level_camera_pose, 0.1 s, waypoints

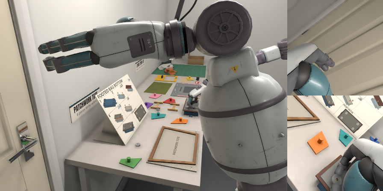R 341 589 1264, 1 100 0, -100 1 -8, 8, tips 24 37 133, 27 75 135, 9 56 79. L -120 48 419, -73 9 68, 66 -19 73, 119, tips 21 14 152, 30 -130 154, 6 -130 154. Base. Camera 636, 0 36 93, 100 1 0
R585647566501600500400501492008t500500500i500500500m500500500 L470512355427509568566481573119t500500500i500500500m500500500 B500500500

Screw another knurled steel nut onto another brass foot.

R586648566500600500402500520000t501507498i501494497
